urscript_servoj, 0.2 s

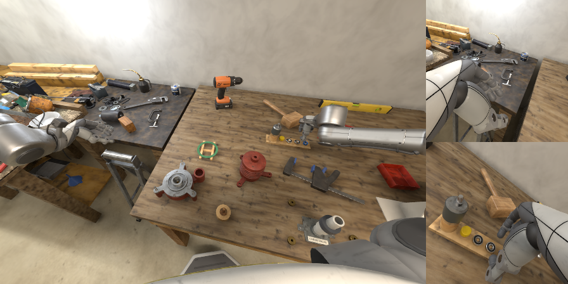R joints 43 85 -74 107 35 -46 87, 606 -521 123, -1 1 -100, 92 -40 -1, 21, tips 15 24 122, 17 77 123, 7 47 80, -11 44 71. L joints 31 90 -38 117 -121 34 -89, 580 321 265, 27 -58 -77, -91 -42 0, 34, tips 14 -26 134, 26 -76 135, 7 -76 136, -11 -43 71. Torso joints 894. Base. Camera 132 -11 690, 65 -9 -76, -14 -99 0
servoj([0.7424, 1.4840, -1.2964, 1.8666, 0.6035, -0.7962, 1.5257]) # right
rq_move(202) # right
set_thumb([0.015, 0.024, 0.122]) # right
set_index([0.017, 0.077, 0.123]) # right
set_middle([0.007, 0.047, 0.080]) # right
set_ring([-0.011, 0.044, 0.071]) # right
servoj([0.5407, 1.5706, -0.6672, 2.0367, -2.1117, 0.5939, -1.5469]) # left
rq_move(172) # left
set_thumb([0.014, -0.026, 0.134]) # left
set_index([0.026, -0.076, 0.135]) # left
set_middle([0.007, -0.076, 0.136]) # left
set_ring([-0.011, -0.043, 0.071]) # left
set_torso([0.894])
set_base([0.000, 0.000, 0.0000])

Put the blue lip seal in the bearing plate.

servoj([0.7368, 1.4511, -1.3217, 1.7317, 0.6051, -0.7568, 1.5598]) # right
set_ring([-0.010, 0.044, 0.072]) # right
servoj([0.5400, 1.5697, -0.6675, 2.0364, -2.1130, 0.5936, -1.5467]) # left
set_index([0.026, -0.076, 0.136]) # left
set_ring([-0.011, -0.044, 0.070]) # left
